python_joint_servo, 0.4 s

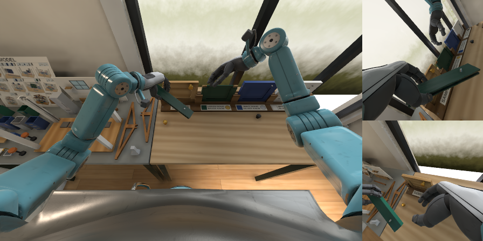R joints 57 26 -27 78 74 -93 47, 535 -137 294, -45 67 -59, 85 13 -50, 33, tips 15 23 125, 24 71 125, 7 71 125. L joints 37 23 -31 118 32 -76 13, 504 79 265, 24 -16 -96, -79 54 -29, 30, tips 15 -25 124, 24 -69 125, 7 -69 125. Torso joints 388. Base. Head 0 56. Camera 114 0 632, 56 0 -83, 0 -100 0
right.servo_j([0.995, 0.453, -0.464, 1.357, 1.287, -1.621, 0.819])
right.gripper.move(0.033)
right.move_thumb(0.015, 0.023, 0.125)
right.move_index(0.024, 0.071, 0.125)
right.move_middle(0.007, 0.071, 0.125)
left.servo_j([0.651, 0.401, -0.548, 2.057, 0.567, -1.333, 0.227])
left.gripper.move(0.030)
left.move_thumb(0.015, -0.025, 0.124)
left.move_index(0.024, -0.069, 0.125)
left.move_middle(0.007, -0.069, 0.125)
torso.move(0.388)
base.move(0.000, 0.000, 0.000)
head.move(0.000, 0.978)

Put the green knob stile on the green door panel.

right.servo_j([1.047, 0.200, -0.426, 1.020, 1.388, -1.594, 1.049])
right.move_index(0.023, 0.071, 0.125)
left.servo_j([0.897, 0.413, -0.564, 1.934, 0.780, -1.341, -0.043])
left.gripper.move(0.015)
left.move_thumb(0.020, -0.064, 0.107)
left.move_index(0.021, -0.048, 0.118)
left.move_middle(0.005, -0.048, 0.117)
